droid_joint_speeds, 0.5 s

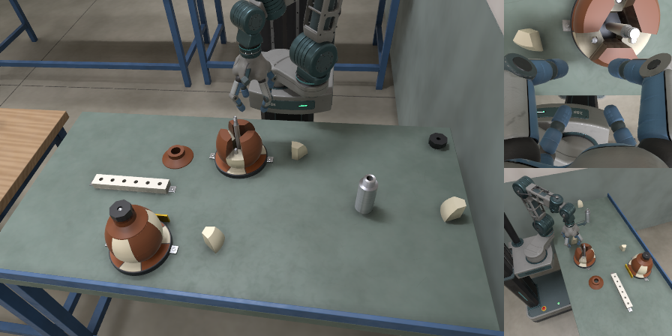R joints -48 95 -21 130 -1 70 89, 328 -43 1042, 2 -1 -100, -70 -71 -1, 72, tips 0 -46 157, 46 0 158, 0 45 157, -46 0 157. Torso joints 593. Base. Camera 1253 166 1785, -65 -17 -74, -16 98 -9

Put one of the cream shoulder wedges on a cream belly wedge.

[-0.45, -0.61, 0.05, -0.17, 0.03, 0.13, 0.47, 0.68, 0.000, 0.012, -0.002, -0.016, 0.000, -0.002, 0.000, -0.013, -0.002, 0.012, 0.000, -0.002, 0.000, 0.000, 0.000, 0.000]
